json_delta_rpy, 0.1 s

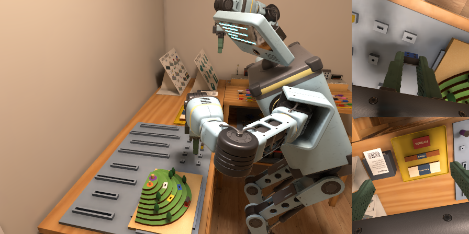R 351 -251 396, 0 0 -100, 0 100 0, 110. L 398 250 92, 0 -1 -100, -12 99 -1, 20. Base. Camera 288 1016 635, 21 -86 -46, -97 -23 -2

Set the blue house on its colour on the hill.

{"left": {"position": {"x": 3.9, "y": 22.0, "z": 7.1}, "rotation": {"roll": -0.1, "pitch": -0.1, "yaw": 2.1}, "grip": 0.16}}
